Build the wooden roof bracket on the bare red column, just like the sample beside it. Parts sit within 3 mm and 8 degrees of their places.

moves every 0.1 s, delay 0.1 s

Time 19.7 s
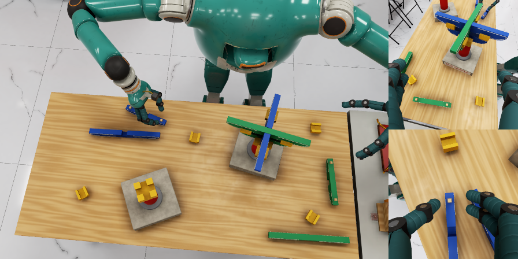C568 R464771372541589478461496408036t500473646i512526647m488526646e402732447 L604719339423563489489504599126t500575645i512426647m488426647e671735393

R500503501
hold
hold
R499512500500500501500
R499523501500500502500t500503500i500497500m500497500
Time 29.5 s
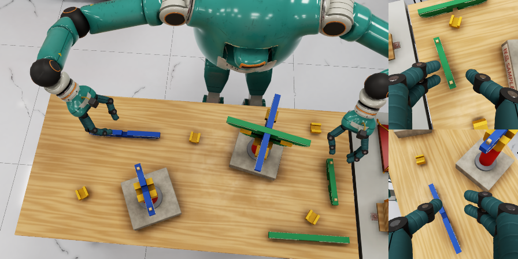C568 R434738350553581476460500409031t500476645i512523647m488523646e400726429 L609757333483582445406504535035t500527646i512474647m488474647e675738406

L502521497504482500500
L501523498503485500500
L501524498503488499500
L501520498502492499500
L500515499501496500500
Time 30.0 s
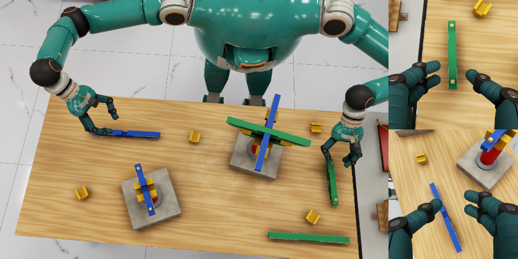C568 R434738350553582477460500408031t500476645i512523647m488523646e400725429 L611769331501586448400504505035t500527646i512474647m488474647e670743399

L500508500
hold
hold
hold
L500512500501500500500
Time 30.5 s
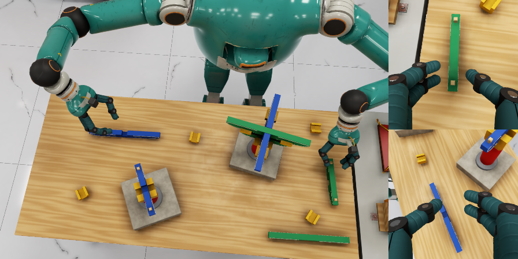C568 R434738350553582477460500408031t500476645i512523647m488523646e400725429 L611773331503586449400504501035t500527646i512474647m488474647e669745399

L500523499t500499500
L501525499t500494499i500505499m500505499
L500521500t500496500i500504500m500504500
L500516500t500496499i500503499m500503499
L500512500t500489497i500508498m500508498
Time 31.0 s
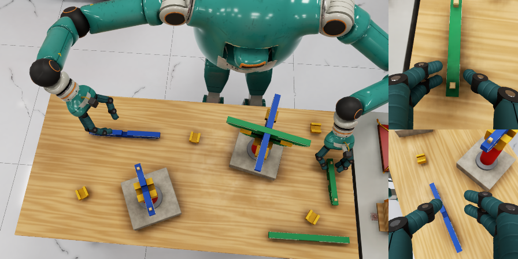C568 R434738350553582477460500408031t500476645i512523647m488523646e400725429 L611784331503587450400504501028t500523645i512477646m488477646e669749403

L500507500t500497500i500502500m500502500
Lt500492498i500507499m500507499
Lt500492497i500507498m500509498
Lt500486494i500512496m500514496
Lt500485493i500514495m500514496
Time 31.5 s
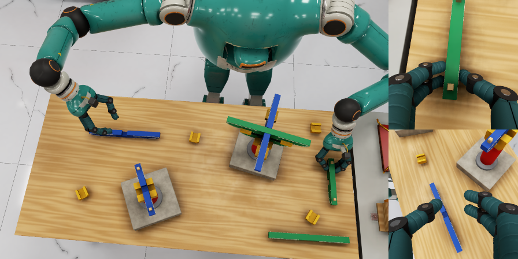C568 R434738350553582477460500408031t500476645i512523647m488523646e400725429 L611786331503586450400504501014t500514643i512483645m488483645e668750404

Lt500485493m500514496
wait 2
L499494500t500485493
L498484500i500513495
R500500500 L496470499500501500500t500487494i500511496m500511496
L494460499500503500500t500490497i500509498m500508498e499487481
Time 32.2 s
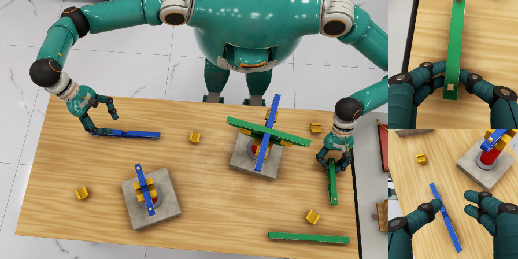C568 R434738350553582477460501408031t500476645i512523647m488523646e400725429 L610783331503587450400504501012t500514643i512484645m488484645e668749402

L489454498500505500500
L484451497500507500500i500509497e497473470
L482449496500508500500t500488495i500511496m500510497e499461469
L482450497500508500500t500486493i500512495m500512495e497455471
L480451497500508501500t500484493i500514495m500514495e495455474
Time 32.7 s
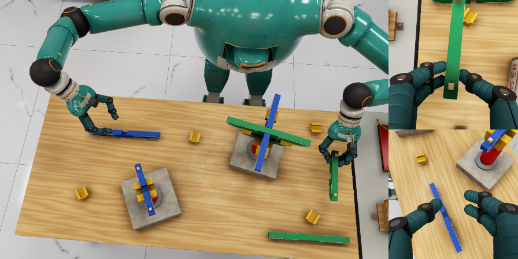C568 R434738350553582477460500408031t500476645i512523647m488523646e400725429 L604758330498586450401504512013t500514644i512484646m488484646e668736388

L478451496500508501500t500483492i500515494e492458475
L472456495500511500500t500488495i500510496m500510497e486463473
L466461493500514500500t500489496m500509497e481469472
L459468492500515501500e476477470
L454476492500516501500
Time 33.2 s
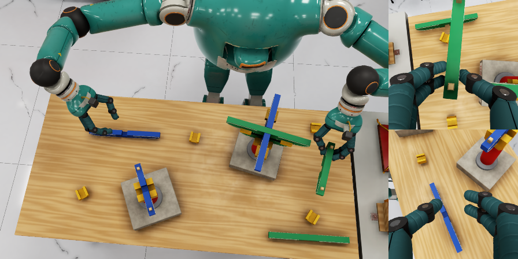C568 R434738350553582477460500408031t500476645i512523647m488523646e400725429 L589733327488587451405504530013t500514644i512484646m488484646e662714373

L450486492500517500500
L448492491499517500500
L448497491499516501500
L448499491499516501500
L448500491500515501500t500487494m500510496
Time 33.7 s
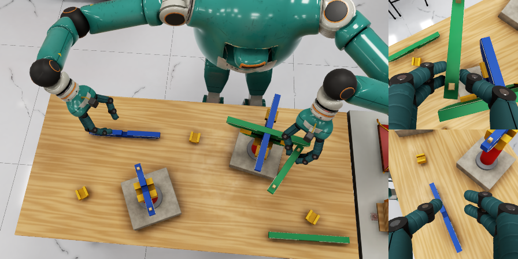C568 R434738350553582477460500408031t500476645i512523647m488523646e400726429 L562726323474587457419504558013t500514644i512485646m488484646e642712355

L448500491500513501500
L447501491499513500500t500485493i500512496m500512496
L447502491499512500500t500483492i500513495m500513495
L448504492499511501500i500514494
L448506491499510501500t500482491i500515494m500515494
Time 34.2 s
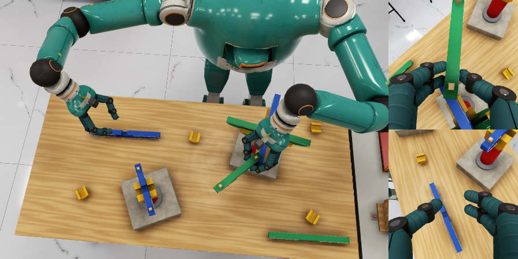C568 R434738350553582477460500408031t500476645i512523647m488523646e400726429 L532726318464587466436504577012t500514644i512484646m488484646e619712346

L448506491500509501500
L448507491500509501500
L448507491499508500500
L448507492499507500500
L448507492499506501500
